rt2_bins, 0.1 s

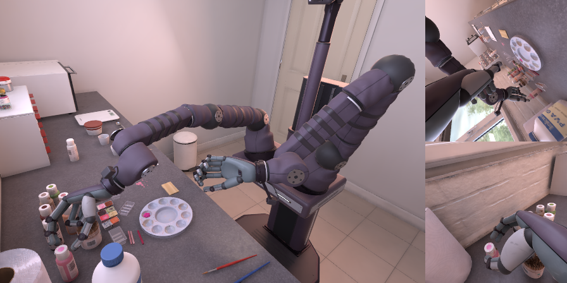R 933 21 109, 58 48 -66, 64 -77 0, 38, tips 15 16 140, 23 68 141, 6 68 141, -9 32 70, -22 31 63. L 610 125 185, 100 0 -7, 1 99 12, 0, tips 72 -109 89, 23 -80 119, 5 -84 127, -13 -77 120, -31 -68 103. Camera 910 514 594, -56 -68 -47, -79 61 5

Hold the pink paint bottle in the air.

0 130 129 126 128 128 128 169 128 128 128 128 128 128 128 128 128 128 128 128 128 128 128 128 128 128 128 128 128 255 128 128 128 128 128 128 128 128 128 128 128 128 128 128 128
